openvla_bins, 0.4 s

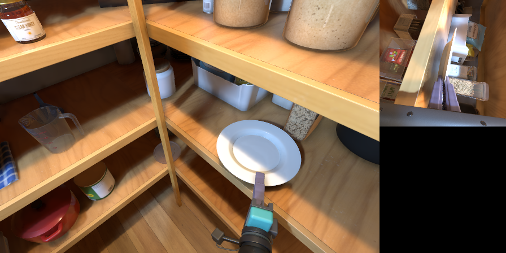R 207 153 575, 32 -58 75, -1 -79 -61, 4. Camera 565, -6 -71 -71

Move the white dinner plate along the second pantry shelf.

90 108 152 128 122 122 0
